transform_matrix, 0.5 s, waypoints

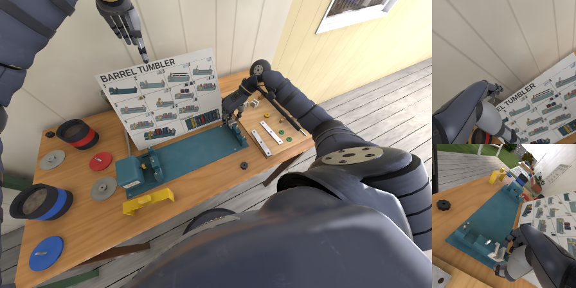R 467 -273 894, -1 0 -100, 0 100 0, 28, tips 15 17 124, 15 76 125, 6 43 75, -10 40 66, -22 39 60. L 610 -28 1178, 0 0 -100, -100 0 0, 96, tips 15 12 123, 21 -106 124, 4 -106 125, -13 -107 122, -28 -104 102. Base. Camera 112 -30 1387, 47 -22 -85, -43 -90 0
right matrix: -1.000 0.001 -0.006 0.467 0.001 1.000 0.001 -0.273 0.006 0.001 -1.000 0.894; gripper: 0.028; thumb: 0.015 0.017 0.124; index: 0.015 0.076 0.125; middle: 0.006 0.043 0.075; ring: -0.010 0.040 0.066; little: -0.022 0.039 0.060
left matrix: 0.001 -1.000 -0.001 0.610 -1.000 -0.001 0.000 -0.028 0.000 0.001 -1.000 1.178; gripper: 0.096; thumb: 0.015 0.012 0.123; index: 0.021 -0.106 0.124; middle: 0.004 -0.106 0.125; ring: -0.013 -0.107 0.122; little: -0.028 -0.104 0.102
base: 0.000 0.000 0.000

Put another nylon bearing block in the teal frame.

right matrix: -1.000 0.000 -0.007 0.467 0.000 1.000 0.001 -0.274 0.007 0.001 -1.000 0.974; thumb: 0.015 0.018 0.124; index: 0.015 0.075 0.125; middle: 0.006 0.043 0.074; ring: -0.010 0.041 0.065
left matrix: 0.001 -1.000 -0.001 0.610 -1.000 -0.001 0.000 -0.028 0.000 0.001 -1.000 1.179
